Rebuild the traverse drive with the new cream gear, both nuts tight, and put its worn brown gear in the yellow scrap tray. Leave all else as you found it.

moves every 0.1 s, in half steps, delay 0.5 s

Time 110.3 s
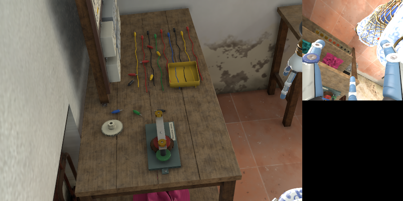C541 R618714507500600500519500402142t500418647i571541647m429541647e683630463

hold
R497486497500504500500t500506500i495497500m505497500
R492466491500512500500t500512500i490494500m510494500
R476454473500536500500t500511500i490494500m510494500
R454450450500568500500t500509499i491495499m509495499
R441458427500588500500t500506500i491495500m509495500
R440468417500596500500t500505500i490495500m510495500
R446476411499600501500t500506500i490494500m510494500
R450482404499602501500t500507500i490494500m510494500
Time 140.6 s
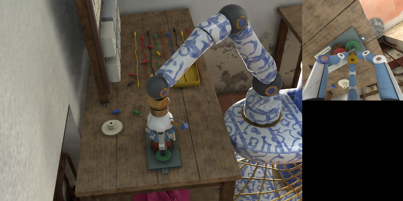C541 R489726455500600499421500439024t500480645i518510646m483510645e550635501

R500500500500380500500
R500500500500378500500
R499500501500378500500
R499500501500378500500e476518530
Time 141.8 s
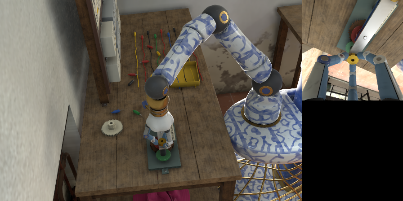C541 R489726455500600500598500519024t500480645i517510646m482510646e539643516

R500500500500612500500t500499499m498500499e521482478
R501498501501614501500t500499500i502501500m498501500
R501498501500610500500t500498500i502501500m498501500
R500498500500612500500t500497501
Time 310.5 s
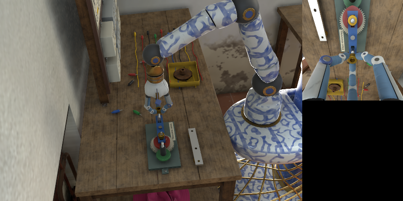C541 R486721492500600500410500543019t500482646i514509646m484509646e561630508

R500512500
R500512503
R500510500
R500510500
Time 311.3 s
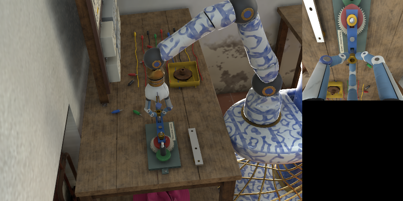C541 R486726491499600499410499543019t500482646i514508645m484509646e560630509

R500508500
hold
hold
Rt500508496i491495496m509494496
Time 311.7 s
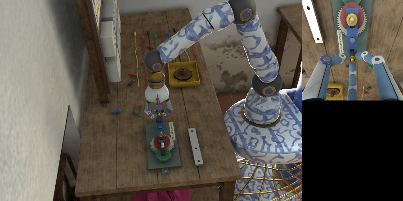C541 R486728491499600499410499543019t500482646i514508645m484509646e559631509

hold
R500506500
R500518500
R500522500t500504499i496497498m505497498
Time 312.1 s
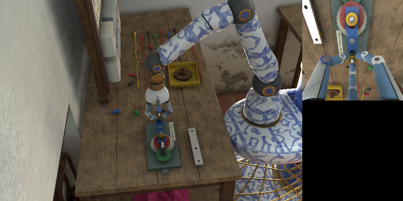C541 R486730491499600500410499543019t500482646i514508645m484509646e558631509

Rt500500501i500499500m501500500
Rt500499500i501500500m499500500
Rt500498500i501501500m499501500
Rt500498499i502501499m498501499
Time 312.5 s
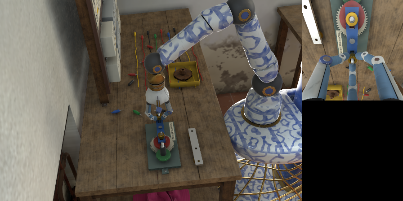C541 R486731491499600499410499543019t500483646i514508646m483509646e558631509

Rt500498500m498501500
Ri502501500m498501500
Rt500498500i502501501m499501500
Rt500498500i503501501
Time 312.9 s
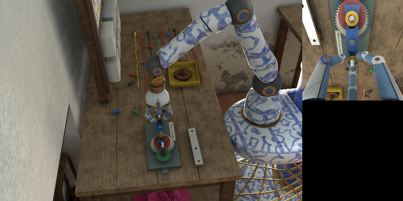C541 R486733491499600499410499543022t500481647i516509646m482510647e557632509

Ri502501501
hold
Rt500499500i501501500
hold
R500488500
R500464500
R503444500t500494500i506503500m495503500
R506436497501498499500t500490500i509505500m491506500
R519450485501490499500
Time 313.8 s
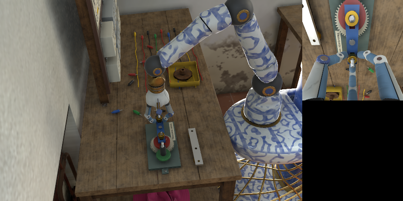C541 R486733491499600499410499543030t500477646i520511647m480511646e557632509

R544478465501478499500
R566506451499470499500
R576526441499466499500
R576540441500464497500
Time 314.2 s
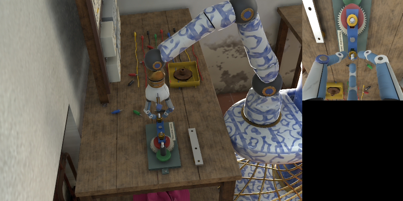C541 R486725491498600499410499543036t500474646i522513646m478512646e560630509

R576550441501464499500
R570558447499466499500
R566566451499468499500
R548564461499476499500
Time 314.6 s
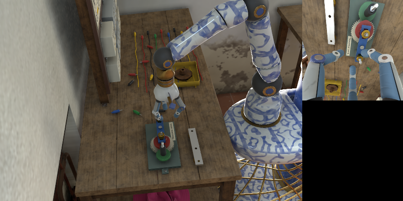C541 R497721484499600500404499527050t500467646i529516646m471517646e568628507

R531554474499486499500
R515536489
hold
hold
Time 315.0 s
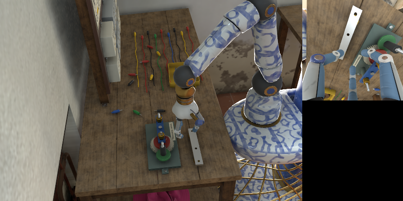C541 R513733471500600500400500501051t500467646i529517646m471517646e573627505

hold
R499512501500498500500
R499524501
R499526499
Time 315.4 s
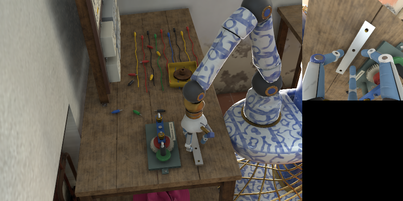C541 R519743467500600500400500492051t500467646i529517646m471517646e570628503

R499520499
R500512500
hold
hold
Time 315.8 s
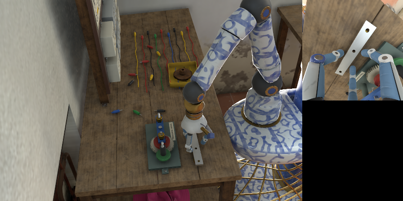C541 R519745467500600500400500491051t500467646i529517646m471517646e569628503

Rt500502500i498499500m502499500
Rt500508500i493496500m506496500
Rt500506500i496498500m504497500
Rt500503499i495497499m505497499
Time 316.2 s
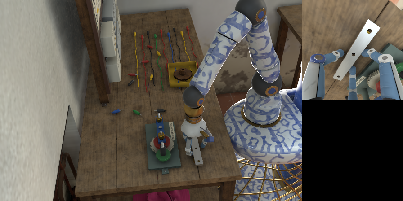C541 R518748467500600500400500491051t500467646i529517646m471517646e565629502

Rt500506498i491495497m509495497
Rt500508497i489493496m511494496
Ri492494496m508495497
Rt500510497i495494497m505494498
Ri496494498m502494499
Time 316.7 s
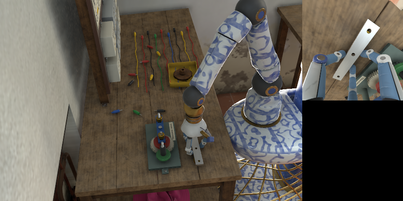C541 R518748467500600500400500491041t500472646i525514647m475515646e565629502

Ri497494499
Rt500509497m502493499
hold
Ri498493498m502493498
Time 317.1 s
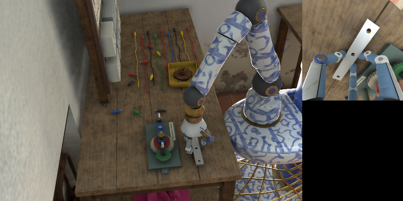C541 R518748467500600500400500491032t500473646i518513645m482513644e565629502

R500492500
R500468500
R491442502i499493498m501493498
R469420507i494495497m505496497
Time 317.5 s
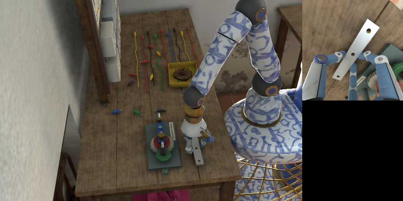C541 R518748467500600500400500491031t500473646i518512645m482513645e565629502

R443414512499500499500
R423422516
R409436519499500499500
R401452520497500497500
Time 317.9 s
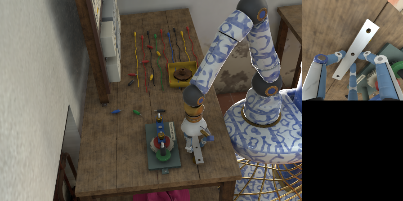C541 R518746467500600500400500491031t500473646i518512645m482512645e567628502

R404468520i497494498m503494499
R427494515
R454512509
R480512505i496495498m504495498
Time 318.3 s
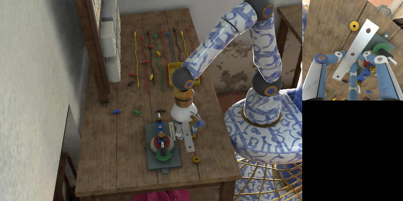C541 R508729469500600499400500491030t500473646i517512645m483512644e570627504

hold
hold
hold
hold
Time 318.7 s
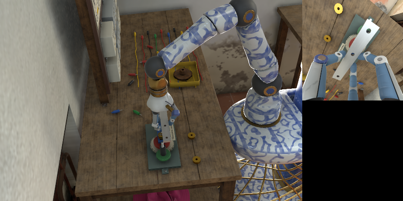C541 R489722473502600497400502491030t500473646i516512645m483512645e558631505

hold
R499500499501500499500
R497504497503500497500
R497508497504500499500e486506502
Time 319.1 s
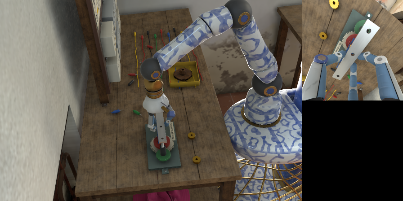C541 R486724473502600498400502491030t500473646i516512645m483512645e555633505

R499510499
R500510500
R500510500
hold
hold
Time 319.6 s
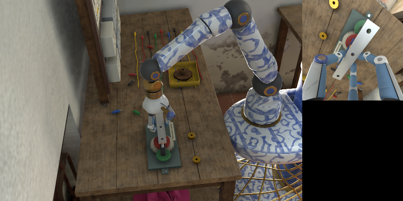C541 R486724473503600499400503491030t500473646i516512645m483512645e554633505

hold
R500508500
R500518500
R500520500
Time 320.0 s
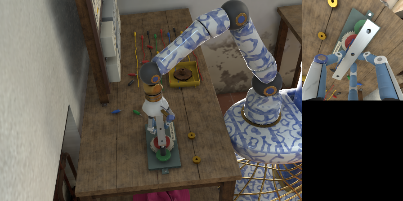C541 R486726473503600500400503491030t500473646i516512645m483512645e553634505

R501516501t500507498i498496498m503496498
R500510500t500502499i499498499m501499499
Rt500499500i501500500m499500500
Rt500499500i501501500m498501500
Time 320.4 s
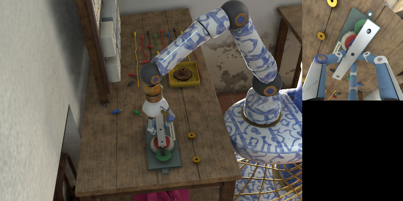C541 R486727473503600500400503491029t500473646i516512645m484512645e552634505

Rt500499500i502501500m498501500
Rt500498500i503501500m497501500
hold
hold
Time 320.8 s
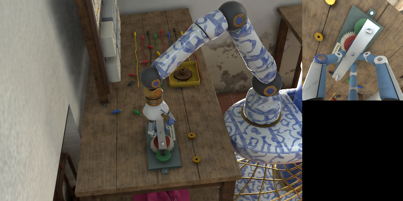C541 R486731473503600500400503491030t500472647i516513644m484512644e551635505

Rt500501500i504501501m496501501
Rt500501500i505501502m495501502
Ri505501502m495501502
Ri504501501m496501501
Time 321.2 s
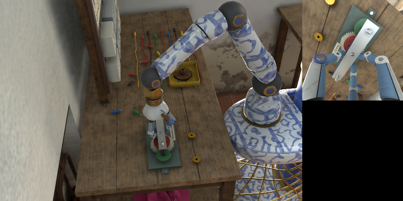C541 R486731473503600500400503491034t500470647i518514644m482514644e551635505

hold
R501496501
R501478501i501500500
R501458499499496499500i500499500
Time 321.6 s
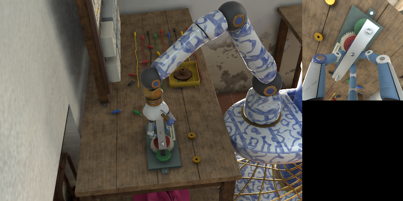C541 R486731473503600500400503491040t500470647i523515646m477515646e551635505

R512450492499482499500t500504499i496497499m504497499
R526456484500464500500t500502500i499499500m501499500
R539472478499448501500t500503499i497498499m503498499
R548490472499438501500t500499500i501500500m499500500
R549506471499434501500
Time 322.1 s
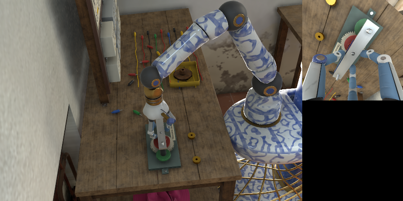C541 R486729473503600500400503491044t500470647i526516646m474515646e552634505

R549514471499432501500i501501501
R549518471499432499500
R549520471499432499500m500500501
R548526470499434501500
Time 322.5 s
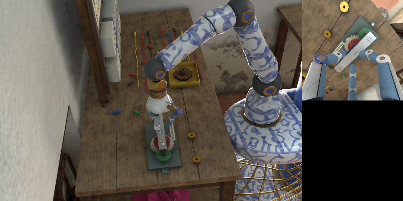C541 R491720470502600500405502467039t500472646i524514646m476514646e558631505

R549532471499432501500
R549538471500434500500
R548544472500434500500
R548556472499436501500
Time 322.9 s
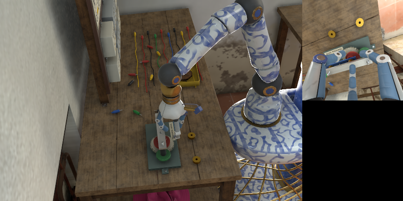C541 R502723464501600500433501426041t500472646i525514647m475514646e564629505

R542564475499442501500
R526556484500462500500
R515544492500482500500
R506524497500494500500
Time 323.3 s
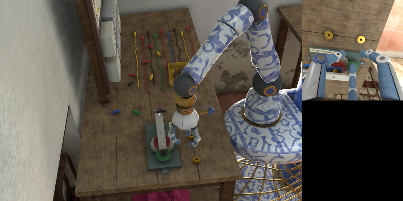C541 R512730457501600500476500403041t500471646i525514647m475514647e567628504

hold
hold
hold
R494510500
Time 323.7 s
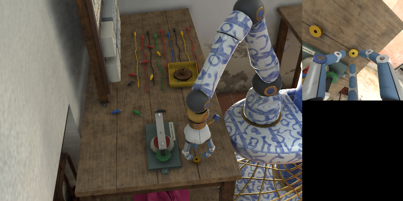C541 R520742452500600500516500401041t500471646i525514647m475514647e563630502

R490520498
R493524498
R497520500
R501512501
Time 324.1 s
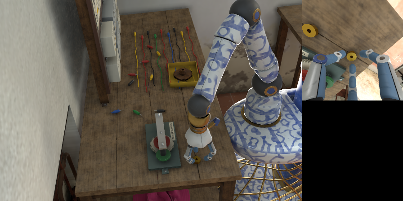C541 R521745452500600500519500402041t500471646i525514647m475514647e561630501

hold
hold
Rt500502501i497498500m503499500
Rt500507501i495497500m505497500
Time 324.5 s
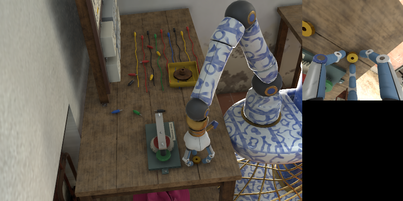C541 R520749452500600500519500402041t500471646i525514647m475514647e557632501

Rt500507500
Rt500506500i495497500m505497500
Ri497498500m503499500
Rt500504499i495497498m506497498
